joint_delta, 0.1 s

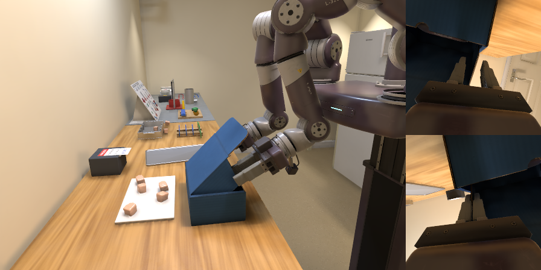R joints -26 33 68 93 25 -73 10, 437 -106 115, 87 -2 -50, 6 100 6, 7. L joints -32 37 58 106 28 -78 15, 412 89 130, 86 0 -51, -4 100 -6, 36. Torso joints 866. Base. Camera 546 674 423, -8 -95 -29, -99 9 -4

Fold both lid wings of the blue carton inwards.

R499502497497499502499501 L589435503567358531550500 B500500500
